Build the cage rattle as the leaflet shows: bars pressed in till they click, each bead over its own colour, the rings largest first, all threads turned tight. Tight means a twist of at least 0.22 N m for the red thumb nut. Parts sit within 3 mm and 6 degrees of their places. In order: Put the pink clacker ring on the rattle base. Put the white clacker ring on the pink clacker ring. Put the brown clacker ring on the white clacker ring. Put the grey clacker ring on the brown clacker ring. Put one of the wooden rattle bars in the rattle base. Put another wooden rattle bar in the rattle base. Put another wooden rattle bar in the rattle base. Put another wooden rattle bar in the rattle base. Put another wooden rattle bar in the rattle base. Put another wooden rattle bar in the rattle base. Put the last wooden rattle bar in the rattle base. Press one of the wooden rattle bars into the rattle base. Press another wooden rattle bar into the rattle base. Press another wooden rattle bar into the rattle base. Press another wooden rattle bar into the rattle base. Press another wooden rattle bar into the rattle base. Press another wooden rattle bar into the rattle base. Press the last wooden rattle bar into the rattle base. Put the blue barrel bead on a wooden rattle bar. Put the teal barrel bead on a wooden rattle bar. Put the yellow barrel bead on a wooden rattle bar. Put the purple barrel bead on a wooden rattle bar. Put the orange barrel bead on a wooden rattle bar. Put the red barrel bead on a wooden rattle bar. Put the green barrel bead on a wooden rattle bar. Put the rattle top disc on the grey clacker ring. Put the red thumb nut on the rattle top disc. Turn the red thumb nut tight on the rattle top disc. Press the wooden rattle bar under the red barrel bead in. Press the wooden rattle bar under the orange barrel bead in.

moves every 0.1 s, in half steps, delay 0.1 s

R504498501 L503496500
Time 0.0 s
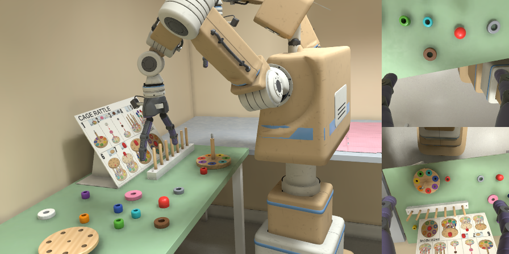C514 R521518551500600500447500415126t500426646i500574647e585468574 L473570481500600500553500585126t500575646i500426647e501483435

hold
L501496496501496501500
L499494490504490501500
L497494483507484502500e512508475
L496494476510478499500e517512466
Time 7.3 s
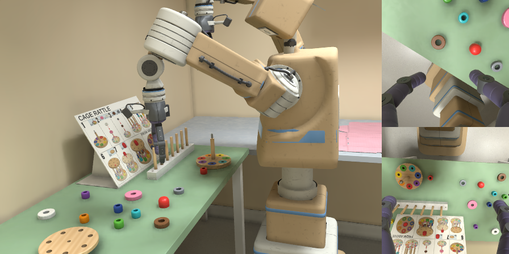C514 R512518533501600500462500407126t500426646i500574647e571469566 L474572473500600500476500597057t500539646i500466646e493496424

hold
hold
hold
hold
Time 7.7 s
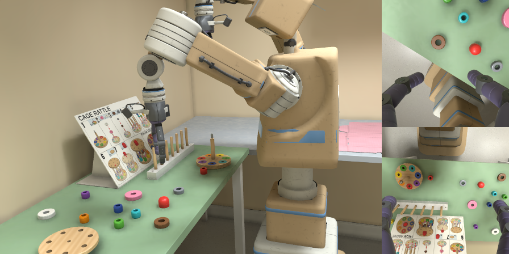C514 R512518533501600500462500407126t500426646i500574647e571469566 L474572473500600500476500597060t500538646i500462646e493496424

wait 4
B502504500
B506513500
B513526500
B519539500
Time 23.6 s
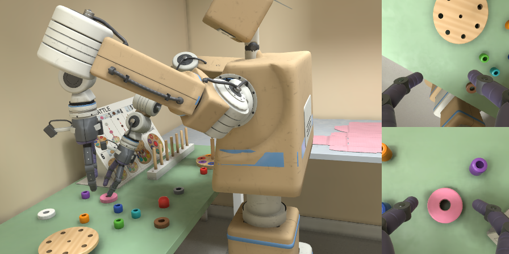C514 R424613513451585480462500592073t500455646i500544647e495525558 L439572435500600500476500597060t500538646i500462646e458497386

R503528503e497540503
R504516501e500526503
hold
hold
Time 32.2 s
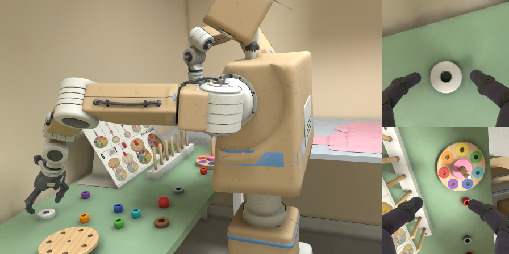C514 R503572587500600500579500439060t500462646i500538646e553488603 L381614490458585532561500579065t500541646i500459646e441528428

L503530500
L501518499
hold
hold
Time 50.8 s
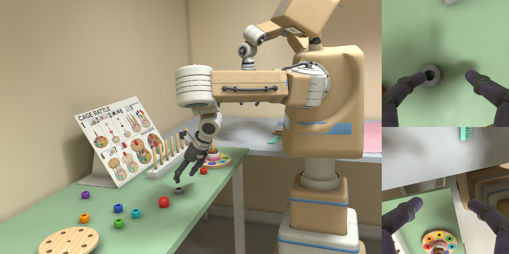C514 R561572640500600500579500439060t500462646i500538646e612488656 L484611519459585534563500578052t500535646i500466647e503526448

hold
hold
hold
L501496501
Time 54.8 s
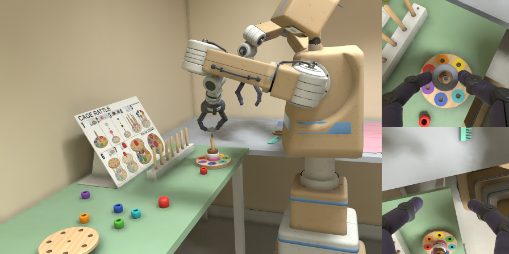C514 R562572640500600500579500439060t500462646i500538646e612488656 L515584584494585552599499513032t500524646i500476646e507511496

L500500497
L501514496501500501500
L501530496
L501540496
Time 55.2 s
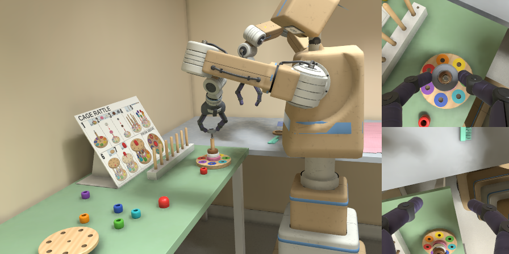C514 R562572640500600500579500439060t500462646i500538646e612488656 L515588584493585553599500513032t500524646i500475646e506513496

L501542496
L503550497
L503554497
L500548497
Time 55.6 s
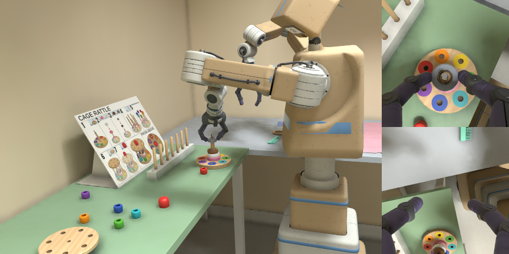C514 R562572640500600500579500439060t500462646i500538646e612488656 L515598584493585553599500513032t500524646i500475646e505520497

L500536497t500497499i500504499
L501518496t500499500i500501500
Lt500501500i500499500
Lt500503500i500497500
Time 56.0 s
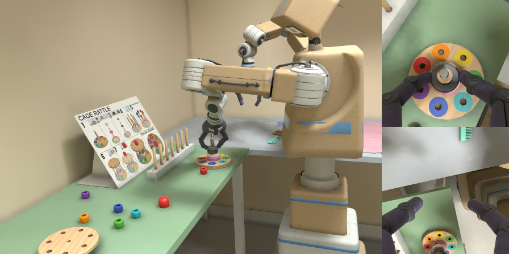C514 R562572640500600500579500439060t500462646i500538646e612488656 L515604584493585553599500513034t500525646i500474646e505524498

L501496499t500505500i500495500
Lt500508500i500493500
Lt500506500i500495500
Lt500503500
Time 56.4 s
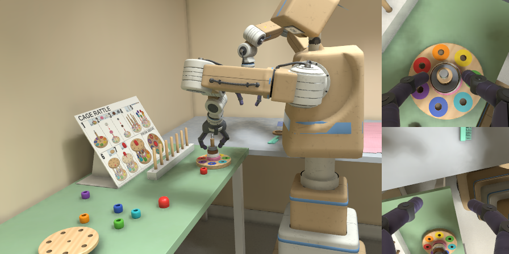C514 R562572640500600500579500439060t500462646i500538646e612488656 L515604584493585553599500513048t500532646i500468646e505524498

hold
hold
L500464497
L499428496
L494402491e509432483
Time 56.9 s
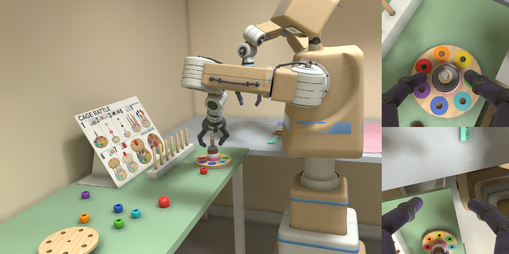C514 R561572640500600500579500439060t500462646i500538646e612488656 L515597584493584553599500513049t500533646i500467646e505519497

L483392486t500494500i500506500
L462396473504494501500t500499500i500502500
L441420460510488502500t500495499i500508499
L419456448513484502500t500495500i500505500
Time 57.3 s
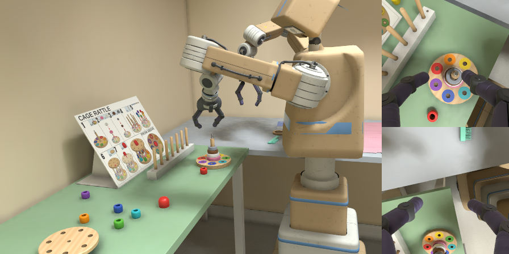C514 R562572640500600500579500439060t500462646i500538646e612488656 L507577579490582556598501517042t500530646i500471646e505507487

L406492449514484503500
L396512465515482504500t500496500i500504500
L393516487515480504500t500499500i500501500
L396520520515482504500t500495499i500507499
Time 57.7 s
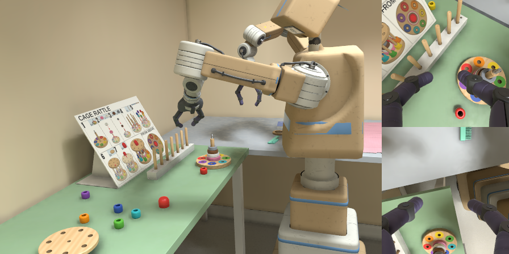C514 R561572640500600500579500439060t500462646i500538646e612488656 L485577572481576562595500530031t500524646i500476646e502513474

L407526543514484506500t500497500i500503500
L433540543510488504500t500496499i500505499
L459550529506492503500t500501501i500499501
L480536514t500501501
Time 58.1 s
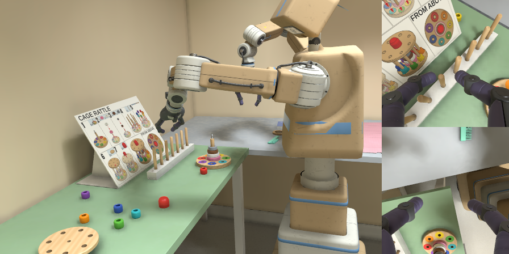C514 R561572640500600500579500439060t500462646i500538646e612488656 L470585580474571565593499538024t500521645i500480646e500522481

L496514504
hold
L504498499501500501500
hold
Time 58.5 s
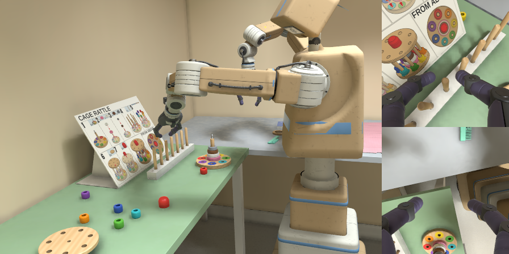C514 R562572640500600500579500439060t500462646i500538646e612488656 L469587581473571565592500538026t500522646i500479647e500524482

hold
L501512496
L501528496
L501536496
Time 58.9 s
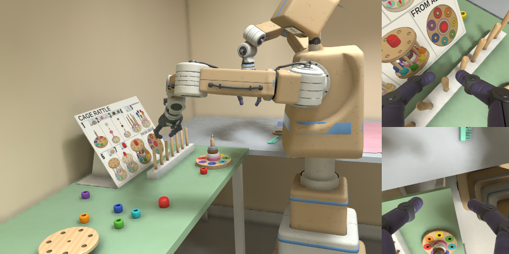C514 R562572640500600500579500439060t500462646i500538646e612488656 L469590581473571565592500538026t500522646i500479647e500526482

L501532496
L503518497
L503506497
hold
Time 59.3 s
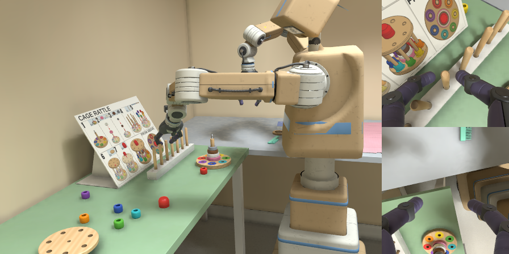C514 R561572640500600500579500439060t500462646i500538646e612488656 L469595580473571565592500538026t500522646i500479647e500529482

hold
Lt500494500i500505500
hold
Lt500494500i500506500
Lt500494500i500506500
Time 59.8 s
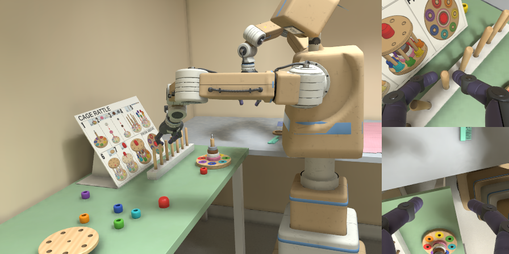C514 R562572640500600500579500439060t500462646i500538646e612488656 L469595580473571565592500538016t500516646i500484647e500529482

Lt500494500i500506500
Lt500494500i500506500
Lt500497498i500504498
Lt500494496i500510495
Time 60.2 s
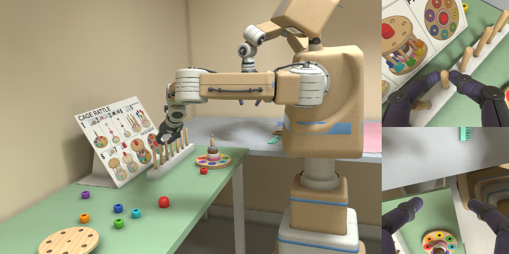C514 R562572640500600500579500439060t500462646i500538646e612488656 L469595580473571565592500538008t500512647i500487648e500529482

Lt500490495i500516492
Lt500489495i500517492
L501480499i500516493
L501450499
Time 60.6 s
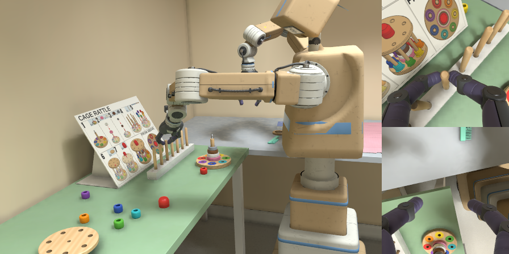C514 R561572640500600500579500439060t500462646i500538646e612488656 L469594581473571565592500538007t500511646i500488646e500528482

L507428493
L519422485
L543434472
L568460456
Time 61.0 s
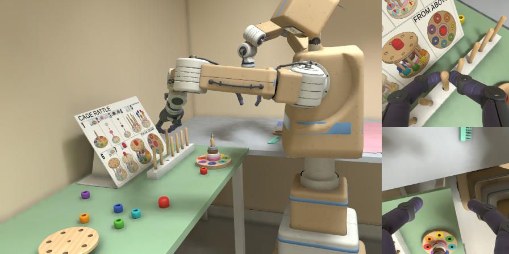C514 R562572640500600500579500439060t500462646i500538646e612488656 L473580578473570566592500539007t500511646i500488646e500519478

L588490447499500501500
L600512445e502486465
L608524456e500496483
L615530472e501496516
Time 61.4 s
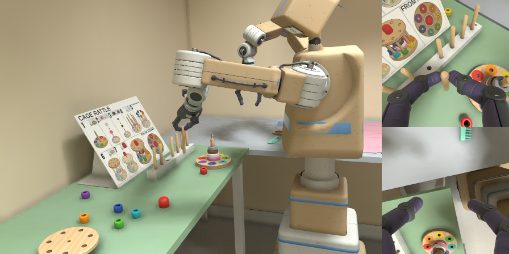C514 R562572640500600500579500439060t500462646i500538646e612488656 L493581568472570565592501539007t500511646i500488646e501516470

L617530495497502500500e503496555
L619530510e511490592
L609526523
L597522528
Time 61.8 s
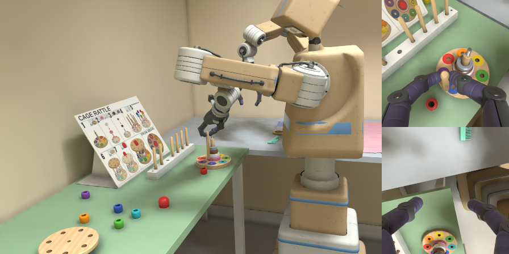C514 R561572640500600500579500439060t500462646i500538646e612488656 L516587569472571565592502538006t500511646i500488646e503514486

L568514524
L532504510
hold
L501498496
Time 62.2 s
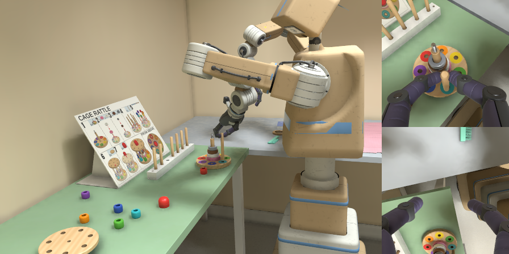C514 R562572640500600500579500439060t500462646i500538646e612488656 L525590572472571565592502538006t500511646i500488646e507513497

hold
L501500501
L498502507501500499500
L497506506503500497500
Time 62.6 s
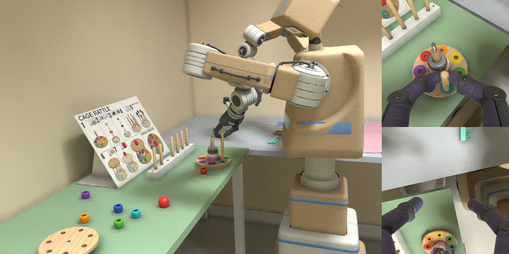C514 R562572640500600500579500439060t500462646i500538646e612488656 L524590573472571565592501538006t500511646i500488646e507514497

L499508501
L500510497
L500510497
L501510499
